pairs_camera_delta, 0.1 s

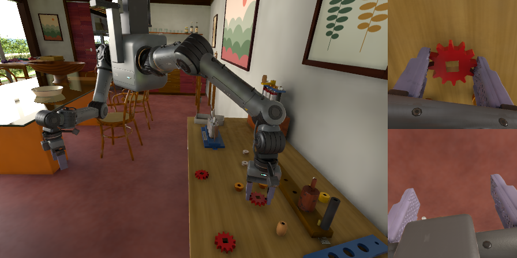R -612 149 906, -4 92 40, -73 -30 62, 94. L 214 227 658, -3 92 39, -96 -13 23, 55. Base. Camera 1303, 4 -92 -40

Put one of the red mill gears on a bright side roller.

R: position x=+0 y=+0 z=+0 | L: position x=-5 y=-46 z=-4 rotation rx=+0.3 ry=+1.4 rz=+1.0 grip=-12
